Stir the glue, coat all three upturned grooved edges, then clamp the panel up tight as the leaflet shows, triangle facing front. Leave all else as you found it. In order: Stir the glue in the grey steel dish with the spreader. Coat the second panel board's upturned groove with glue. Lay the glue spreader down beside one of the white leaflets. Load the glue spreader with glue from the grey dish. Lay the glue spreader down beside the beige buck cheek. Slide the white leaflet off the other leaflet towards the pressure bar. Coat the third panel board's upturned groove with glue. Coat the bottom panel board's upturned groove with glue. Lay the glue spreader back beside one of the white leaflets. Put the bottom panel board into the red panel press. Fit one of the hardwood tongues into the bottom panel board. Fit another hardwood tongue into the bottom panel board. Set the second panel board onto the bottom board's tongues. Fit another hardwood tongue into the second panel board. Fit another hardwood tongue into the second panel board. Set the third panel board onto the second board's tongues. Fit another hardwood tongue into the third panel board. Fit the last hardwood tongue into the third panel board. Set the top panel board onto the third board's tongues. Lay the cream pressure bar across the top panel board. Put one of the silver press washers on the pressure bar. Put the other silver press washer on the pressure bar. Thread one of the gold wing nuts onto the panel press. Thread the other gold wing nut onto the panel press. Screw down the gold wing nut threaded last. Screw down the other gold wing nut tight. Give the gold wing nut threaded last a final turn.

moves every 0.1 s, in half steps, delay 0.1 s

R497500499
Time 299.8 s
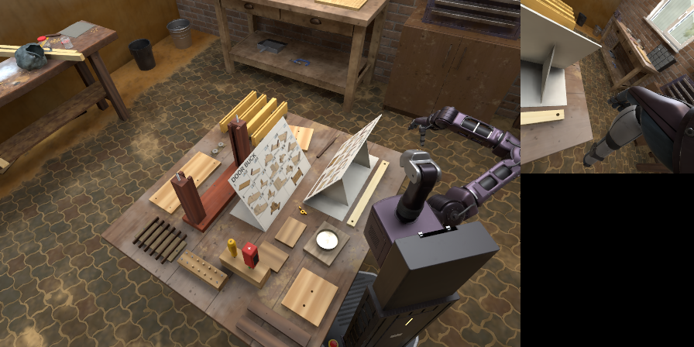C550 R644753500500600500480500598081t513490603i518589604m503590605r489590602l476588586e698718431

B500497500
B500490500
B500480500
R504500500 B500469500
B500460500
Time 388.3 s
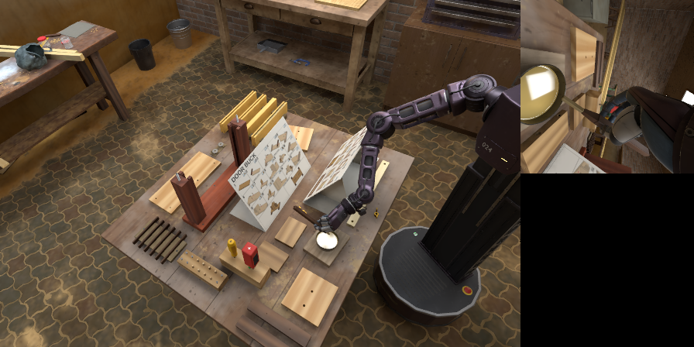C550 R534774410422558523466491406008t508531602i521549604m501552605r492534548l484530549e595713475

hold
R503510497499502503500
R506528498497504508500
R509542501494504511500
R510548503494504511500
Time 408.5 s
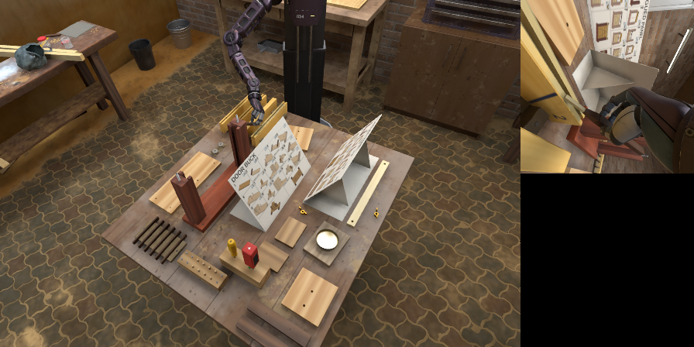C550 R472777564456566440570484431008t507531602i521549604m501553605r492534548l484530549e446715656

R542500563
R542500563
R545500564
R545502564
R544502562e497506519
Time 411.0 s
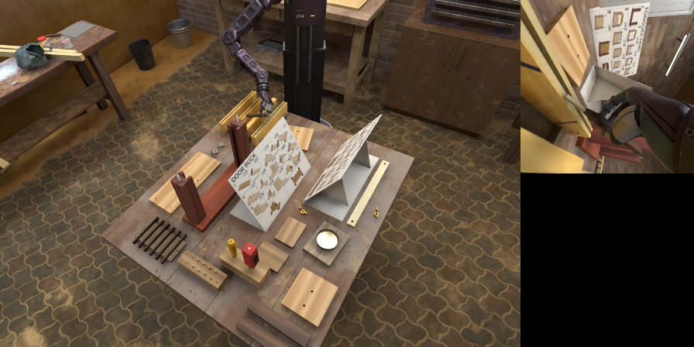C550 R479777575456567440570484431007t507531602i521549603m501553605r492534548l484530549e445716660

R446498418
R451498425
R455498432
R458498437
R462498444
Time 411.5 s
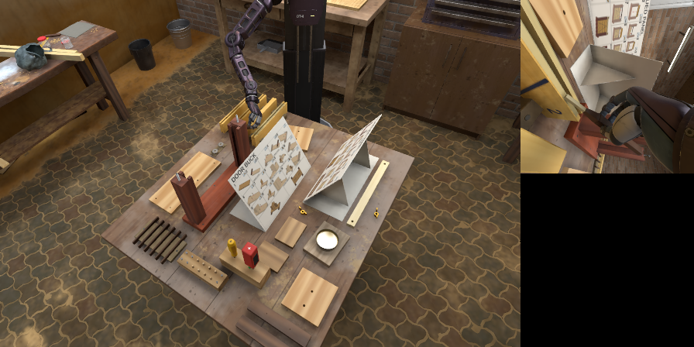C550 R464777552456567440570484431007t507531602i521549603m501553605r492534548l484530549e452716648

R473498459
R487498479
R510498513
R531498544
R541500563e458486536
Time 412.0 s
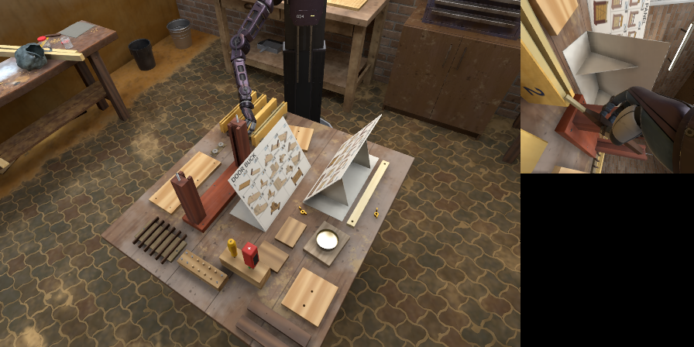C550 R460777546456567440570484431007t507531602i521549603m501553605r492534548l484530549e456717645

R544500566e464488534
R545500564e470494533
R544502562
R545502564
R544500562
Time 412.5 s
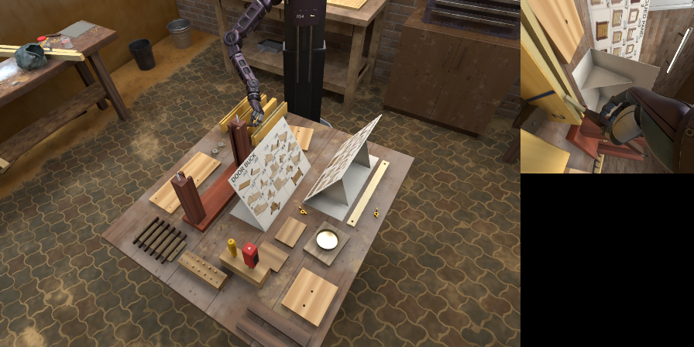C550 R470777561456566440570484431007t507531602i521549603m501553605r492534548l484530549e447715654

R543500565
R545500564
R544500562
R544502562
R543502565e496506521
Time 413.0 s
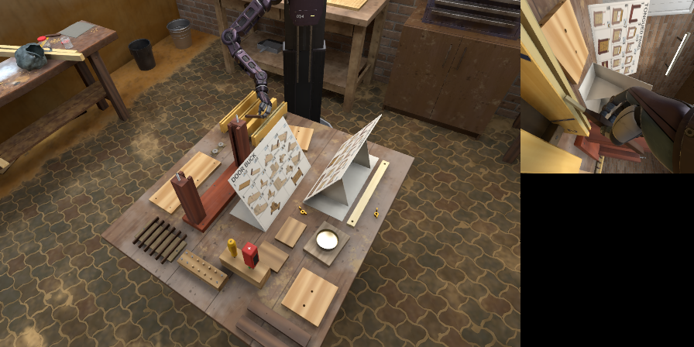C550 R480777576456566440570484431007t507531602i521549603m501553605r492534548l484530549e444716661

R543500565e497506519
R543500565
R545502564
R544500562
R544500562
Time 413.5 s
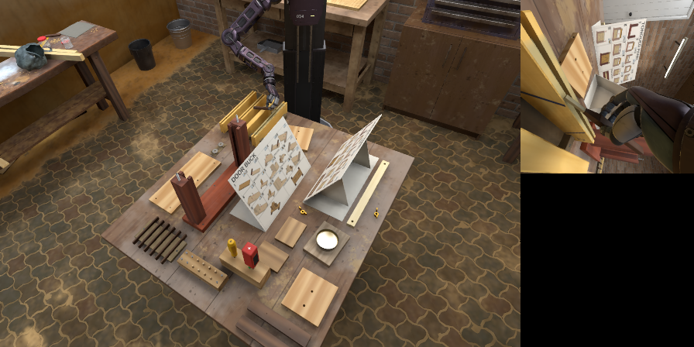C550 R490777591456566440570484431007t507531602i521549603m501553605r492534548l484530549e444718666

R545500564
R542502561
R529502540
hold
hold
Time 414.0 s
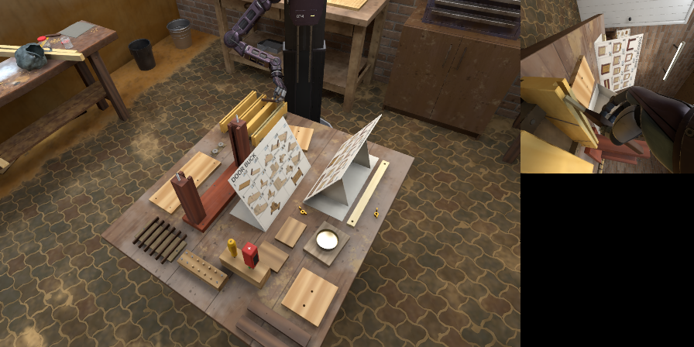C550 R499777605456566440570484431007t507531602i521549603m501553605r492534548l484530549e445723671

hold
R503476501e491486493
R500454504
R486446512499500503500
R467456526497500503500
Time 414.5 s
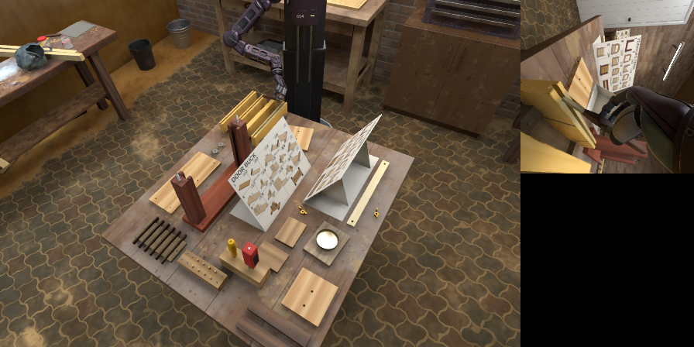C550 R500773605456567440570484431007t507531602i521549604m501553605r492534548l484530549e444721670

R441470545493500505500
R419484563490502508500
R409492573489500511500
R414498571490500508500
R438516551492500507500
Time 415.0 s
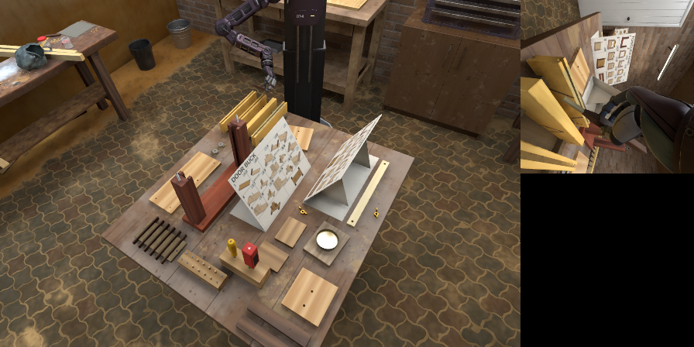C550 R482766619452560436571484432007t507531602i521549604m501553605r492534548l484530549e432705685

R469534525
R491530506
R498514501
hold
hold
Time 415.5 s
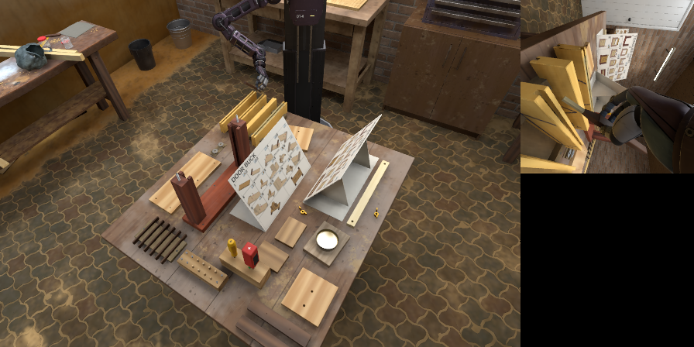C550 R475771624451557434571484432007t507531602i521549604m501553605r492534548l484530549e432705687

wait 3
R503498497
hold
R501498497
hold
hold
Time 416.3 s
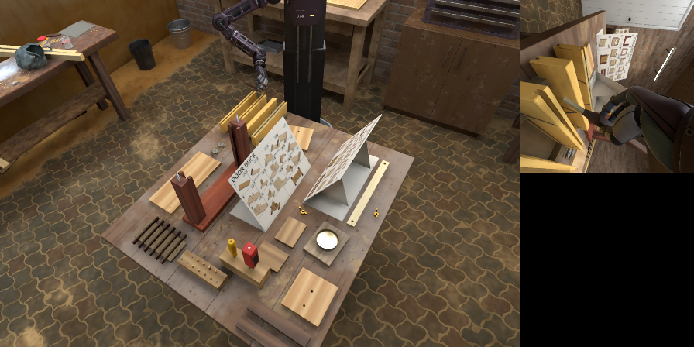C550 R475770624451557434571484432007t507531602i521549604m501553605r492534548l484530549e432704687

hold
R502512499498502501500
R503522501496502501500
R504528500494502500500e512524491
R501524497494502500500
R488516475496502501500
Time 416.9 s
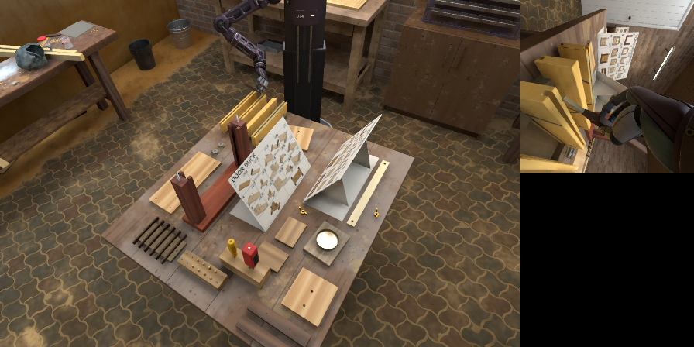C550 R475774624450555433571482432007t507531602i521549603m501553605r492534548l484530549e434709685

R471506455
R461500440
R457500435
R456500434
R455498432
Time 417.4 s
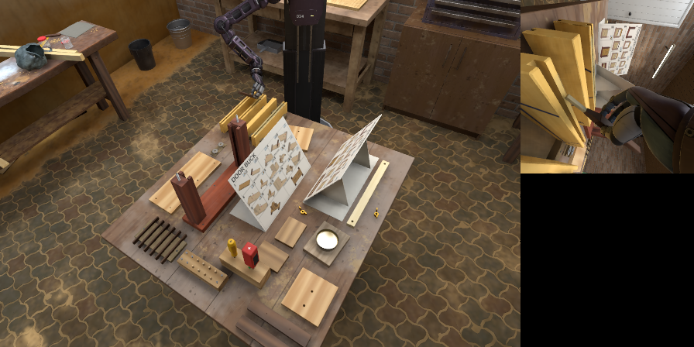C550 R468776613449554433570482431007t506531602i521549603m501553605r492534548l484530549e433707683

R454498428
R449500421
R444500415
R443498411
R441498412e511508459
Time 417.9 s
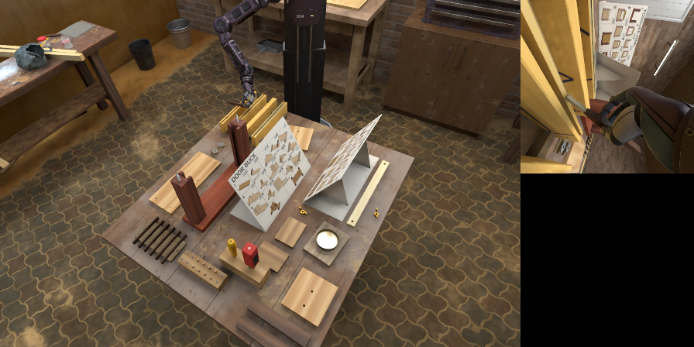C550 R455776594449554433570482431007t506531602i521549603m501553605r492534548l484530549e434707677

R444498415e516510453
R446498420
R451498427
R457500435
R461498440
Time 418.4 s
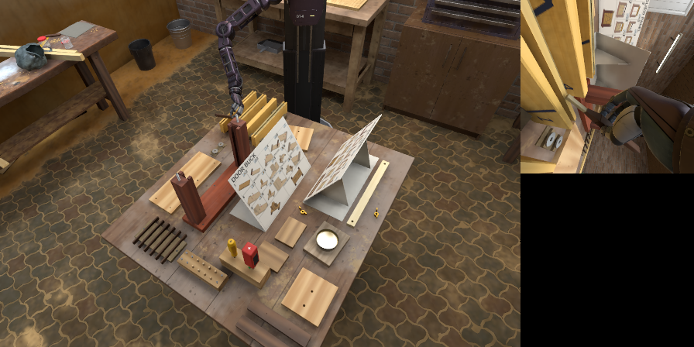C550 R440776571449554433570482431007t506531602i521549603m501553605r492534548l484530549e439711665

R474498457
R488498477
R512500513
R529498545
R542500563
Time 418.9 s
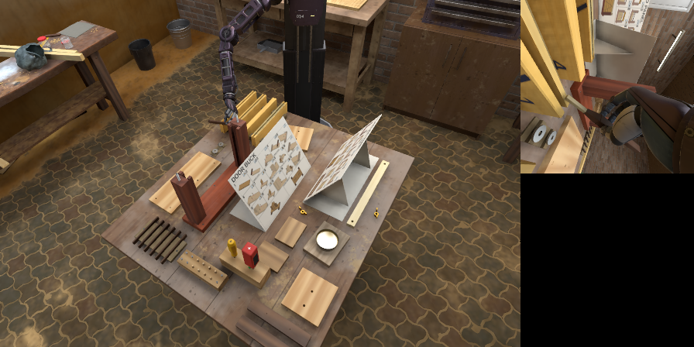C550 R436776564449554433570482431007t506531602i521549603m501553605r492534548l484530549e442712661

R546500566
R545500564
R544500562500500500500
R544500562
R545500564e487486527
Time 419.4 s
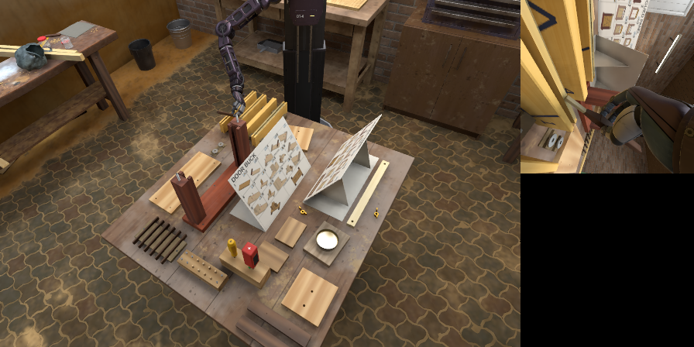C550 R446776581449554433570481431007t506531602i521549603m501553605r492534548l484530549e436709673

R545500564e488486524
R545502564e490490523
R544502562
R544502562
R544500562
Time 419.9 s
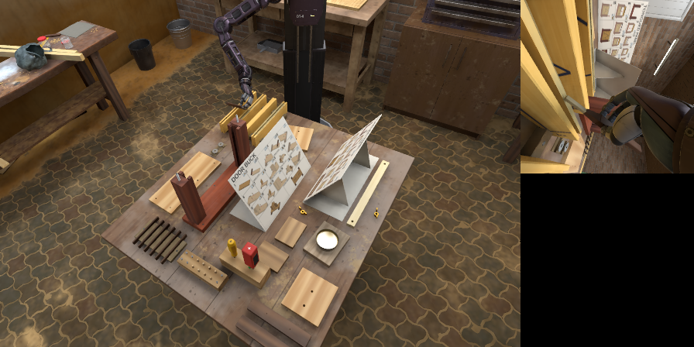C550 R456776594449554433570481431007t506531602i521549603m501553605r492534548l484530549e434707678

R545500564
R545502564
R543502565
R542500563
R544500562
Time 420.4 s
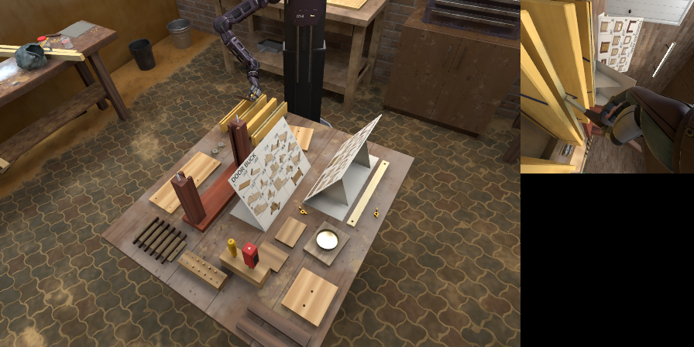C550 R466776610449554433570481431007t506531602i521549603m501553605r492534548l484530549e433708683

R544502562
R541502559
R527500541
R514500518
hold
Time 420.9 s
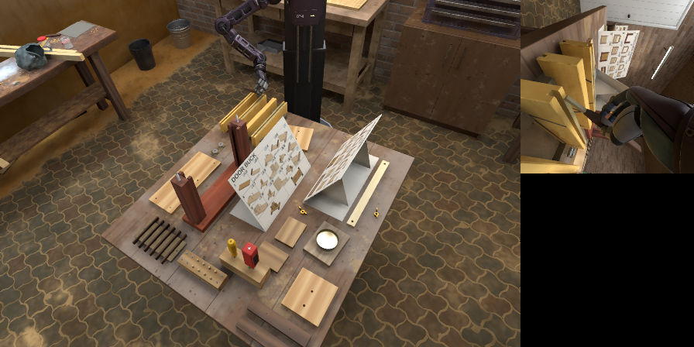C550 R475776624449554433570481431007t506531602i521549603m501553605r492534548l484530549e434710687

hold
hold
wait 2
R503502501
hold
hold
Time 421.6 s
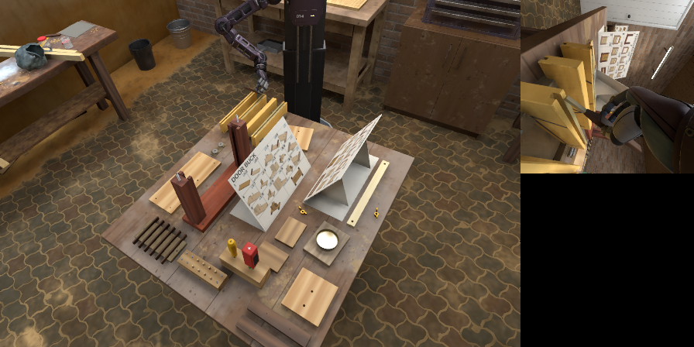C550 R475776624449554433570481431007t506531602i521549603m501553605r492534548l484530549e434710687

hold
R486500476
R470500452e494486481
R459498437
R459500435
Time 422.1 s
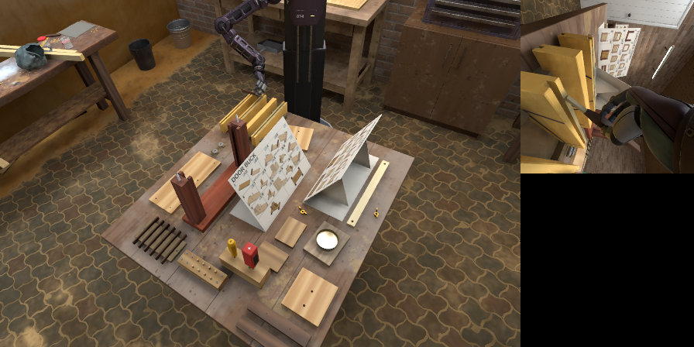C550 R471776618449554433570481431007t506531602i521548603m501553605r492534548l484530549e434709686

R458500433
R455500432
R453498426
R449498421
R444498415
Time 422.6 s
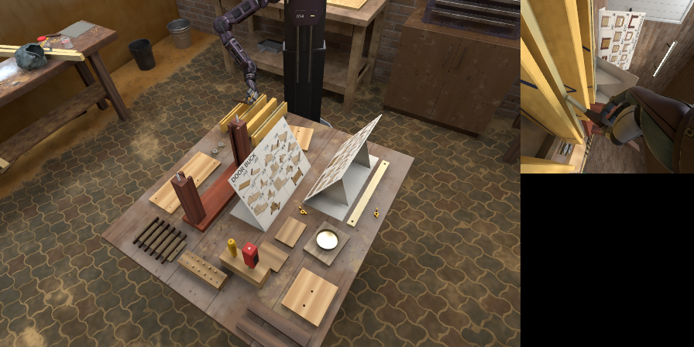C550 R460776601449554433570481431007t506531602i521548603m501553605r492534548l484530549e433707681

R442500414
R441498412e513510458
R443498413e516512455
R448498419e519514456
R452500429e522518459
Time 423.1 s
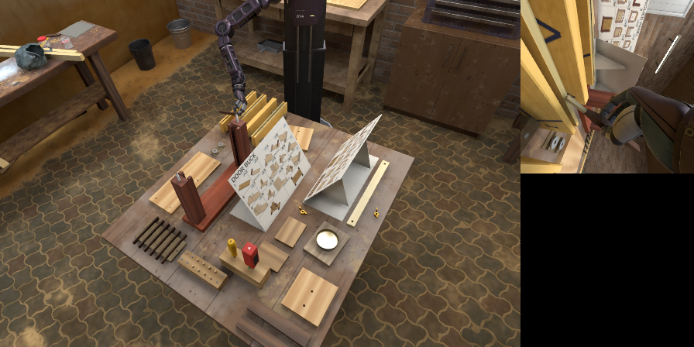C550 R445776579449554433570481431007t506531602i521548603m501553605r492534548l484530549e436709672

R457498435e523516456
R461498440
R474498457
R487498479
R512498513498500501500
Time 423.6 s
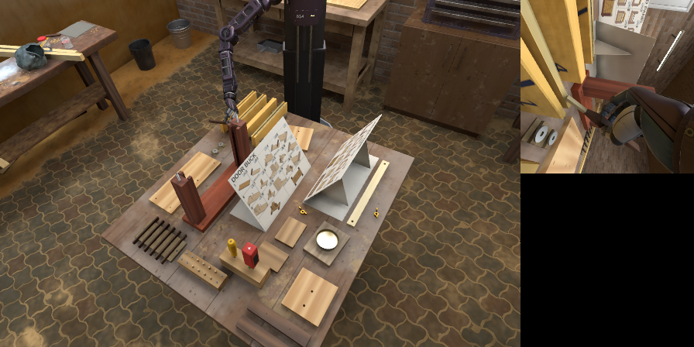C550 R435776564449554433570482431007t506531602i521548603m501553605r492534548l484530549e442713661

R530498542
R542500561
R544500566
R545500564
R546502561
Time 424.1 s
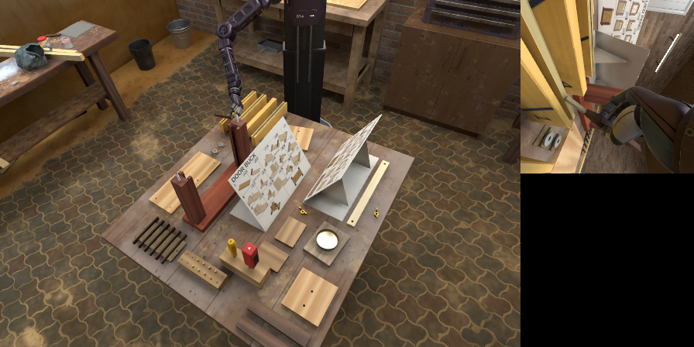C550 R442776575449554433570481431007t506531602i521548603m501553605r492534548l484530549e438712668

R546500561
R545500564
R545500564
R545502564
R545502564
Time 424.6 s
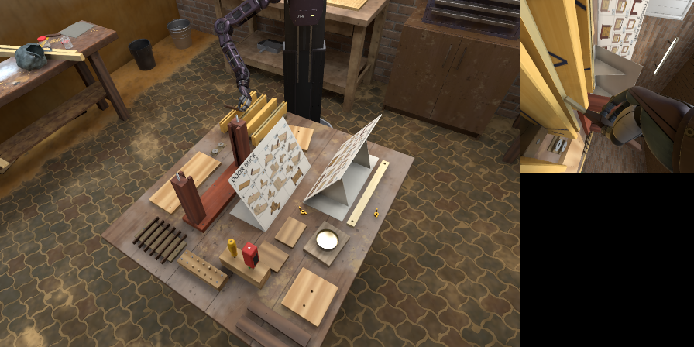C550 R453776590449554433570481431007t506531602i521548603m501553605r492534548l484530549e435709677

R544502562e494492517
R544500562
R542500563
R545502564
R544502562
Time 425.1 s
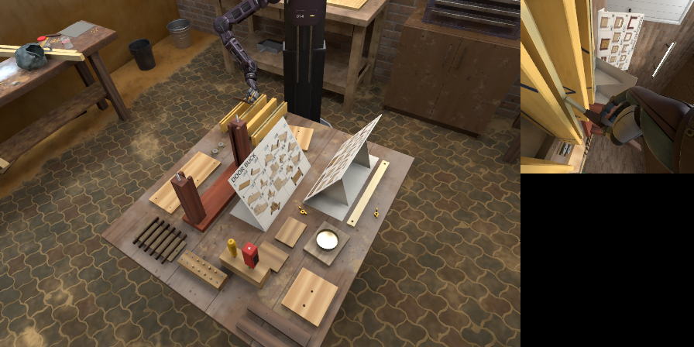C550 R463776605449554433570481431007t506531602i521548603m501553605r492534548l484530549e433708682

R544502562
R542502563
R545500564
R541500559
R528500538
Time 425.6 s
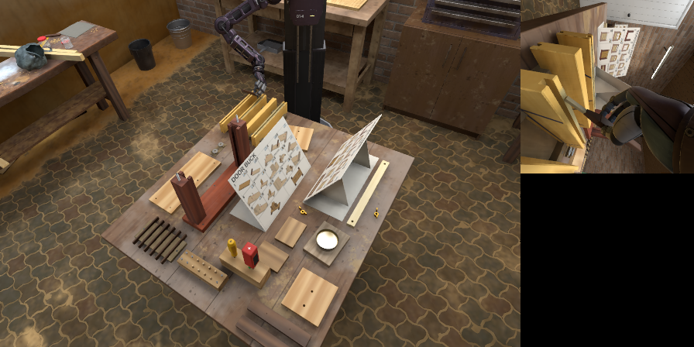C550 R474776622449554433570481431007t506531602i521548603m501553605r492534548l484530549e434710687

R513502516
hold
hold
hold
R503478501
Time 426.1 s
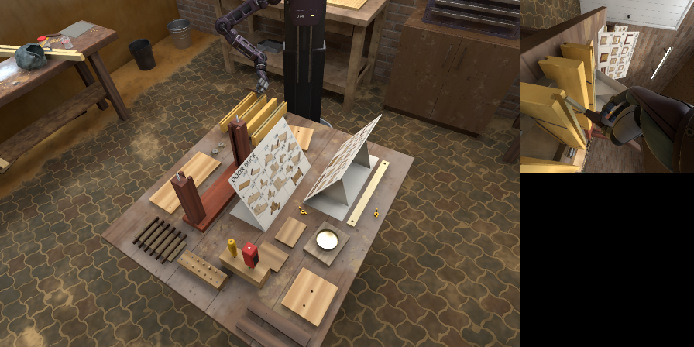C550 R475776624449554433570481431007t506531602i521548603m501553605r492534548l484530549e434711688

R502456499
R494448491506496498500
R486454482510490494500
R476470467518482491500
R468488457523476487500
